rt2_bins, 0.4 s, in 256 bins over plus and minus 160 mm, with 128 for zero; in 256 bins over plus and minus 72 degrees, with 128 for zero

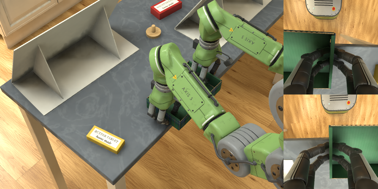R 463 -112 27, 0 -1 -100, 1 100 -1, 0, tips 19 -8 143, 18 8 141, -18 7 141, -18 -9 143. L 466 94 14, 0 0 -100, 0 100 0, 2, tips 18 10 144, 18 -8 144, -18 -9 144, -18 9 145. Base. Camera 32 656 1008, 43 -46 -78, -75 -66 -3

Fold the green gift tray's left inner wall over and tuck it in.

0 128 126 127 128 128 128 255 128 122 134 128 136 135 128 137 135 128 120 136 128 128 128 128 128 128 255 128 128 128 128 128 128 128 128 128 128 128 128 128 128 128
